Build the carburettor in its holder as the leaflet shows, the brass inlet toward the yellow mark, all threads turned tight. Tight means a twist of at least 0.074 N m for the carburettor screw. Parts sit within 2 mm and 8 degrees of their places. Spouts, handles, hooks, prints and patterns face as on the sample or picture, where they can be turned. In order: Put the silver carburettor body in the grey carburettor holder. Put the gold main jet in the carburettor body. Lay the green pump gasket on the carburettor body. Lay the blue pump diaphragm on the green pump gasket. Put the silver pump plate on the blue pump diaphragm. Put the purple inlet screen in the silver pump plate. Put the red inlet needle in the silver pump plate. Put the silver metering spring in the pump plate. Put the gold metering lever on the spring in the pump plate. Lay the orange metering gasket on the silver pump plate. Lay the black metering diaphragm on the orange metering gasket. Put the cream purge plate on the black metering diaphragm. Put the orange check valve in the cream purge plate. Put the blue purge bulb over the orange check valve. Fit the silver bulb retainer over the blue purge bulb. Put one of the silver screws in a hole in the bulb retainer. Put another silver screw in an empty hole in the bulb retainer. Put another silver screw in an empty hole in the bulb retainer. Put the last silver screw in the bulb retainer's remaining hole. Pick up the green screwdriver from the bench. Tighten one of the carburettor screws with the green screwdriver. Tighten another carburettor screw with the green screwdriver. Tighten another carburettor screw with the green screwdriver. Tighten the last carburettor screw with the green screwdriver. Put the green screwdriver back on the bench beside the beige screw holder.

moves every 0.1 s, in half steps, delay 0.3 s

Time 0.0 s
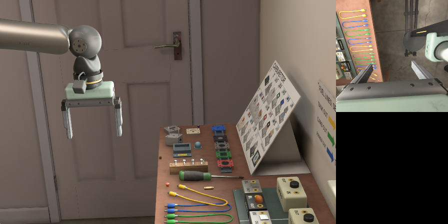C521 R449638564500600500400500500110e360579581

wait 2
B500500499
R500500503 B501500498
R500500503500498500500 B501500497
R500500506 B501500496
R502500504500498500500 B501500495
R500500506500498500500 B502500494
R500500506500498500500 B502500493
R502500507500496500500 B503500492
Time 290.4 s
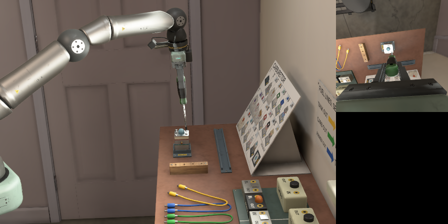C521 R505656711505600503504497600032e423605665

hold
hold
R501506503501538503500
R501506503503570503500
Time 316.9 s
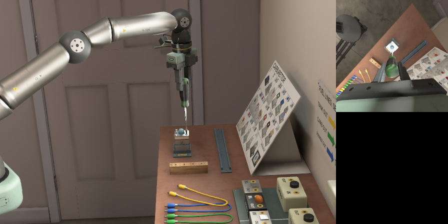C521 R506656703501600500573499569033e424606666

R502506501500566500500
R502506501
R502506501500506500500
hold
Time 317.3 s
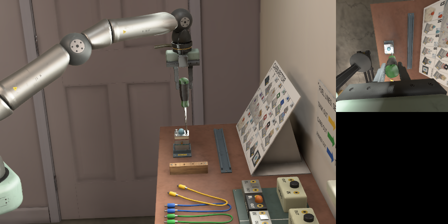C521 R507656704501600500600499501033e424608667

hold
R502492501500482500500
R500482500500460500500
R498486499501428498500
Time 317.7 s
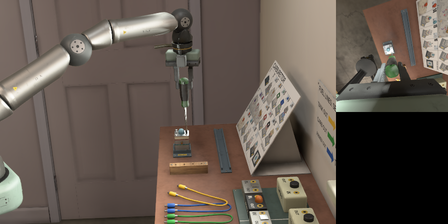C521 R507656704501600500598500481033e424609667

R497498501501398498500
R497502501500386500500
R499500497498384499500
R497498497498384499500e498498499
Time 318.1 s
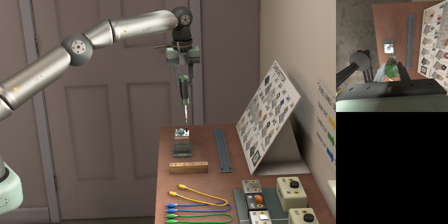C521 R507654704501600501599499513033e425608666

R497500497500384500500
R499500497500384500500
R501498496498384499500
R501498498498384499500
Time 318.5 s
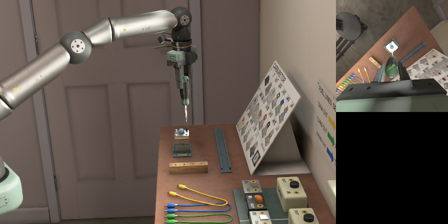C521 R506654703501600501552499585033e424607665

R501500498500384500500
R501498498500384500500
R501498498500384500500
R503498499500384500500
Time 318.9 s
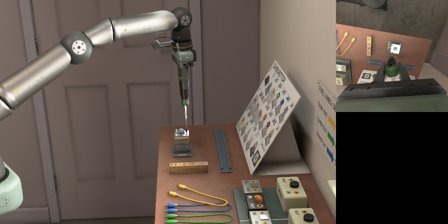C521 R506655703500600500476500597033e425606663

R503498499501384498500
R502500501501384498500
R502498501498384499500
R503498499498384499500
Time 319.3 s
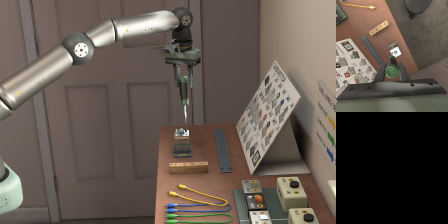C521 R507654703500600501405499532033e427607662

R502500501500384500500
R501498503500384500500
R501502503500390500500
R499510502501424498500
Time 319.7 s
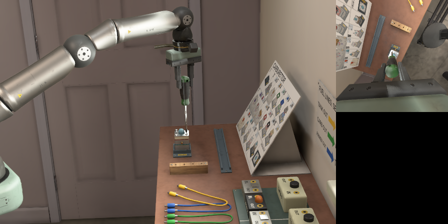C521 R507655703500600500416500446033e428608660

R500514500501468498500
R500510500500530500500
R501506498499584502500
R499506497499608502500
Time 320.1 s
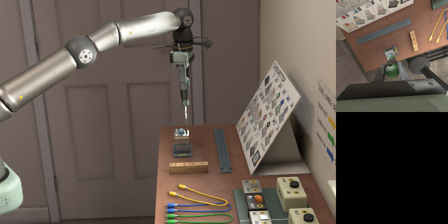C521 R507656703501600500477500403033e428608659

R496506499500614500500
R496506499499614502500
R498506499501614503500
R497506501501614503500
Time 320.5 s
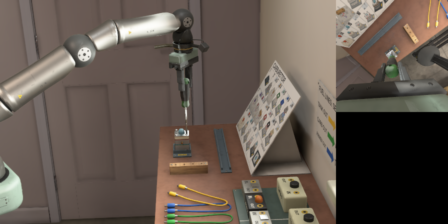C521 R507656703500600500434501425033e428608660

R495506502499614502500e490498516
R497506503499614502500
R497506503501614503500
R497506501502614501500
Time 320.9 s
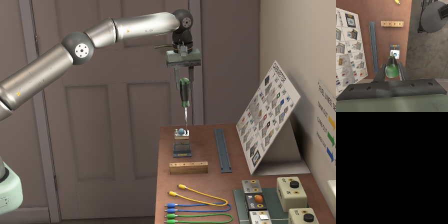C521 R507656702501600501400501501033e427606661

R497506503502614501500
R499506504501614503500
R501506504501614503500
R501506504502614501500
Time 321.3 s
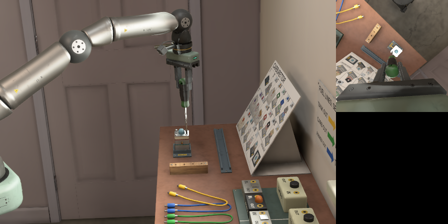C521 R506656702501600501428500570033e425605663

R501506504500614500500
R501506504502614501500
R503506503502612501500
R503506503502612501500
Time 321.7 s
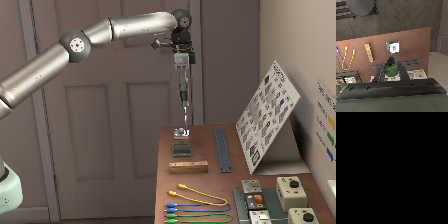C521 R506656703501600501517499599033e424606665

R503506503500614500500
R503506503500614500500
R504506501500606500500
R502506501500566500500
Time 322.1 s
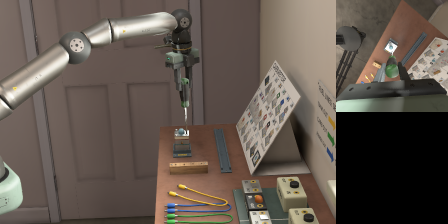C521 R506656703500600501586499552033e424607666

R502506501500524500500
hold
hold
R500492500500484500500
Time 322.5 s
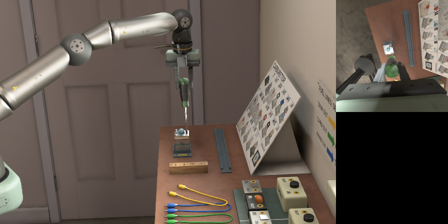C521 R507656704501600501599499484033e424609667

R500482500500462500500
R498486499500428500500
R498498499500398500500
R497502501500386500500
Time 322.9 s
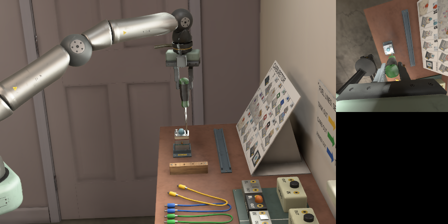C521 R507656704500600500599500487033e425609667

R498500499500384500500
R496498499501384498500
R499500497500384500500
R497498497498384499500e500498500
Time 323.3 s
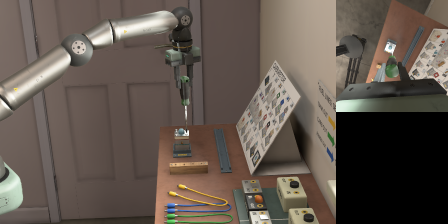C521 R507655704500600501584500554033e425608666

R501500498500384500500
R498498499500384500500
R501500496500384500500
R501498498500384500500
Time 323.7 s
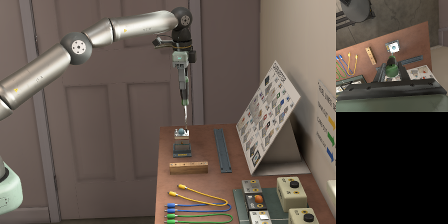C521 R506655703500600500510499599033e425607665

R501498498501384498500
R503498499501384498500
R503498499498384499500
R503500499498384499500
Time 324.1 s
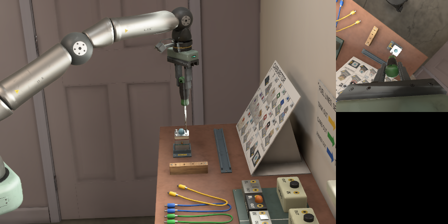C521 R506655703500600501429499570033e426607663

R502500501500384500500
R502498501500384500500
R502500501500384500500
R501500503501384498500
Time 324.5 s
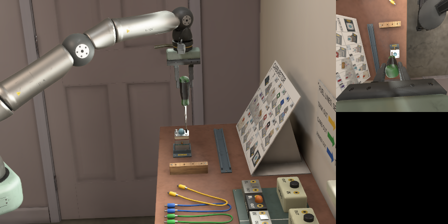C521 R507655703500600500401500488033e427607661

R501500503501390498500
R500508500500422500500
R500516500500468500500
R500510500500532500500
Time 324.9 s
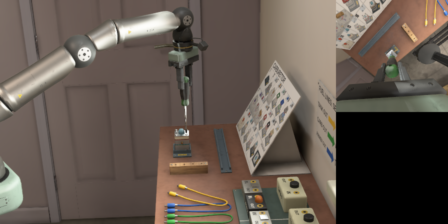C521 R507655703500600500448500415033e428608660

R498506499499586502500
R498506499499610502500
R498506499500616500500
R498506499502616501500
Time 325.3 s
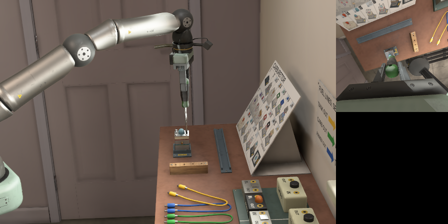C521 R507656703501600500469501405033e428607660

R498506499501616503500
R497506501501618503500e493500514
R497506501499618502500
R497506503500616500500
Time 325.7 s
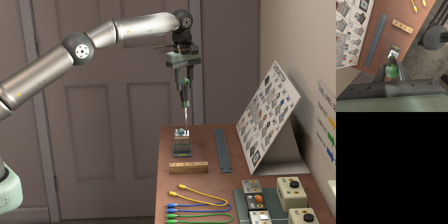C521 R507656703501600500413501451033e427606661

R497506503502616501500
R499506504502618501500
R499506504501618503500
R501506504502618501500
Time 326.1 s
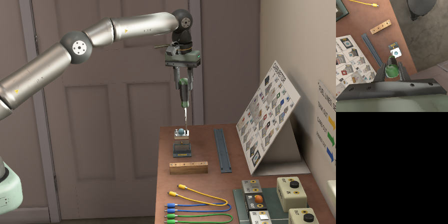C521 R506656702500600500411500545033e425606663

R501506504502618501500
R501506504502618501500
R502506505502618501500
R502506505502620501500
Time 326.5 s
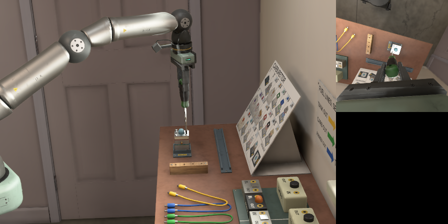C521 R506656703500600501478499598033e424606665

R502506505500612500500
R503506503500570500500
R501506503
hold
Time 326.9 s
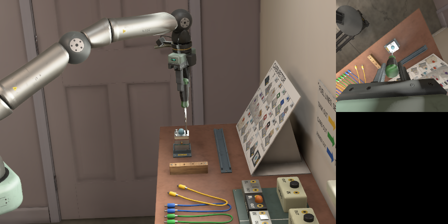C521 R506656703500600501561499579033e424607666

hold
R502506501502534501500
R504506501502558501500
R503506503500542500500
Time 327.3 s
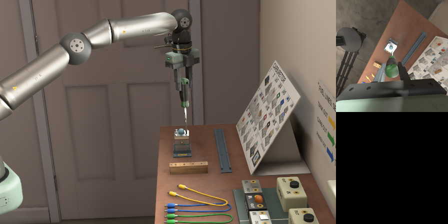C521 R506656704500600500581500558033e424608667

R501506503500518500500
hold
hold
R502506501500534500500
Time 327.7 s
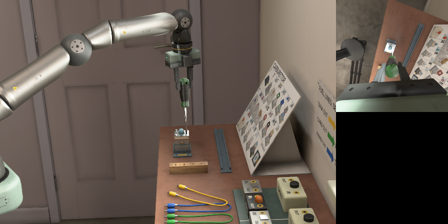C521 R506656704500600500593500536033e424609667

R502506501503558499500
R502506501503542499500
R501506503500518500500
R503506503
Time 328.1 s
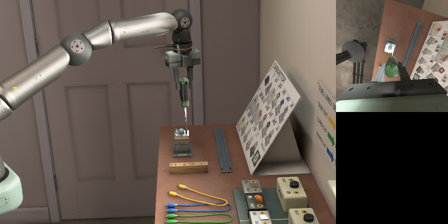C521 R506656704500600500595500532033e424609667

hold
hold
R502506501500534500500
R502506501500558500500
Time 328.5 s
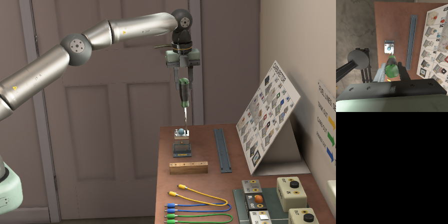C521 R507656704500600500600500510033e424609668

R502506501500542500500
R502506501500518500500
hold
hold
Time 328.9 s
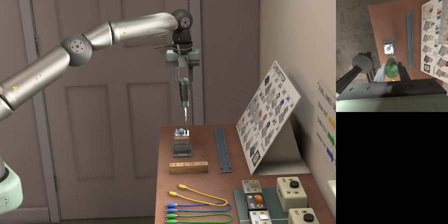C521 R507656704500600500600500495033e424609668

R502506501501534498500
R502506501500558500500
R502506501500542500500
R502506501500518500500
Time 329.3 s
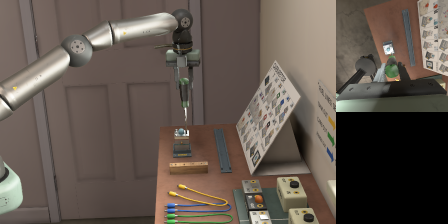C521 R507656704500600500599500484033e425610668

hold
hold
R502506501500534500500
R502506501500558500500
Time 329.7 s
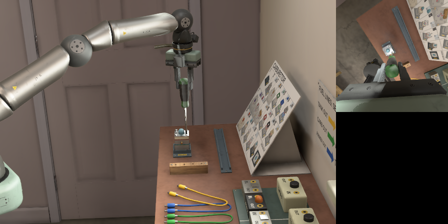C521 R507656704500600500591500459033e424610668

R502506501500544500500
hold
hold
R502506501500534500500
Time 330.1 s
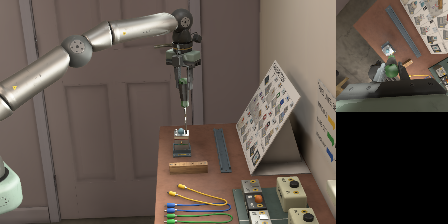C521 R507656704500600500584500446033e425610668

R502506501500558500500
R501506498500548500500
R501506498500526500504
R500506500500516500500
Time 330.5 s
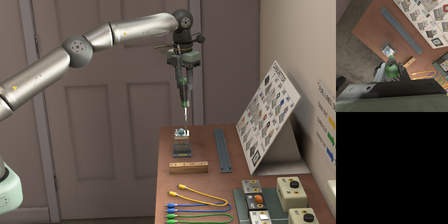C521 R507656704500600500572500431033e425611668

hold
hold
hold
R500502500500502500500
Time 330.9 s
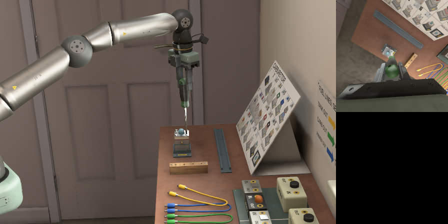C521 R507657704501600500561500421034e424610668

R500498500500494500500
R500486500500494500500
R500476500500490500500
R495476502500452500500
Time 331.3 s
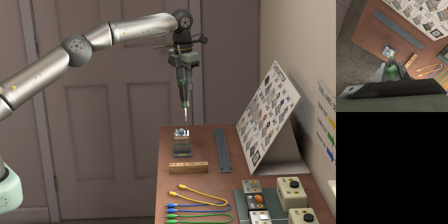C521 R507657704501600500562500422034e424610669

R494482506500408500500
R490482509500390500500
R486486510500388500500e488488509
R482488515500388500500e483486511
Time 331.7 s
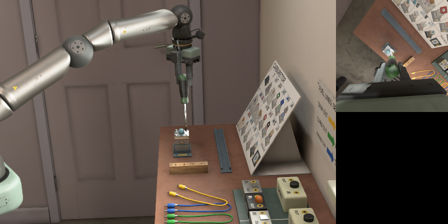C521 R507653704501600500581500442034e425610667

R481490517498388499500
R484494515498386499500
R481496517500386500500
R481500517499388502500
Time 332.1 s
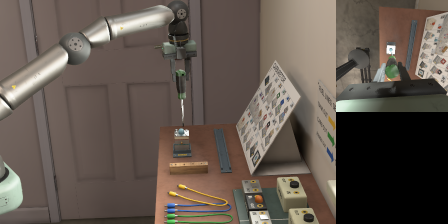C521 R504650707500600501597499524034e423608668

R482504515500388500500
R485508512500388500500
R487508508500388500500
R494512504500388500500
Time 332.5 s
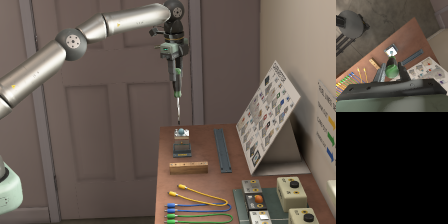C521 R500650710500600500544500590034e421605669

R497514501500386500500
R498508499500386500500
R501502498500388500500
R503498499500388500500
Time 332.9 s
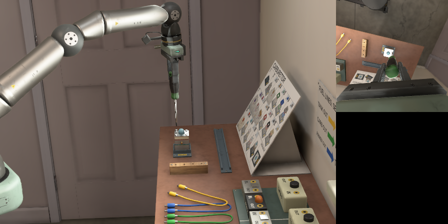C521 R497652712500600500459499591034e418601669

R503498499500388500500
R503500499500388500500
R502498501502388501500
R502498501500386500500
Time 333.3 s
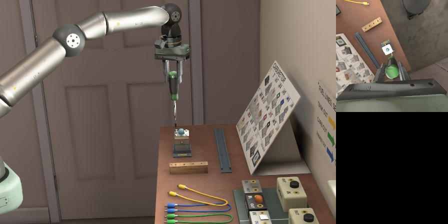C521 R498653712499600500404499527034e420601667

R502500501501386498500
R501502503500388500500e501504498
R502506501500396500500
R501514503500436500500
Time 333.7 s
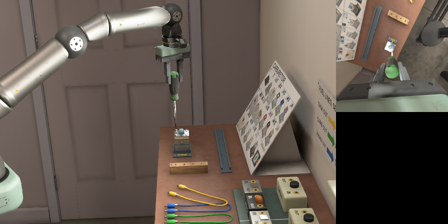C521 R498653712500600500417499444034e422602665

R500516500502478501500
R500510500
hold
hold
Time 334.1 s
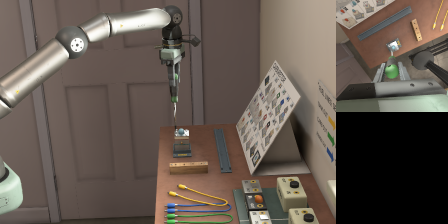C521 R499655712500600500464500407034e422602664

R498506499499548502500
R499506497499596502500
R498506499499612502500
R496506499499614502500
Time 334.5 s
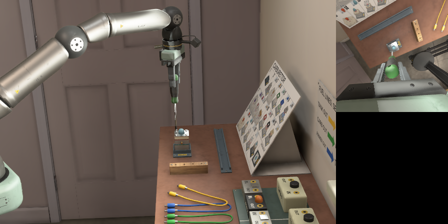C521 R499655712500600500460500408034e422602664

R496506499500614500500
R496506501499614502500
R497506501499614502500
R497506503499614502500
